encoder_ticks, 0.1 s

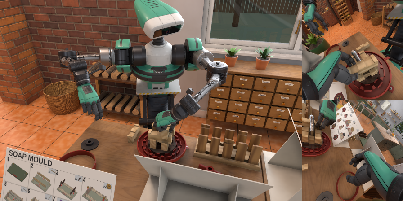R joints 114 79 -92 109 97 -65 1, 507 -298 1051, 1 1 -100, 87 50 1, 36, tips 15 21 124, 24 72 126, 6 72 125, -10 40 66, -21 39 60. L joints 99 14 -91 52 131 -89 -68, 526 5 972, -21 7 -97, 35 94 -1, 23, tips 16 -27 124, 24 -65 125, 6 -64 125, -10 -43 56, -22 -42 51. Torso joints 233. Base. Camera 1321 -72 1598, -86 2 -51, 3 100 -2
3346,2946,1002,3287,3151,1314,2059,36,15,21,124,24,72,126,6,72,125,-10,40,66,-21,39,60,3178,2208,1009,2640,3541,1033,1269,23,16,-27,124,24,-65,125,6,-64,125,-10,-43,56,-22,-42,51,233,0,0,2048

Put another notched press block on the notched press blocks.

3346,2946,1002,3287,3151,1314,2059,36,15,21,124,24,72,126,6,72,125,-10,41,65,-21,39,60,3169,2206,1009,2637,3536,1038,1265,8,17,-49,118,23,-55,122,6,-53,121,-10,-43,56,-22,-42,51,233,0,0,2048
